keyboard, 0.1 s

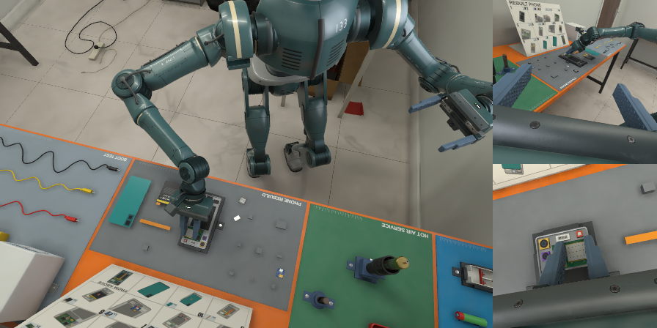R -184 765 153, -17 78 -61, -96 0 27, 25. L 428 537 356, -95 12 -30, -30 3 95, 110. Base. Camera 797, -2 90 44, 100 2 0

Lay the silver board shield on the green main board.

R> z10
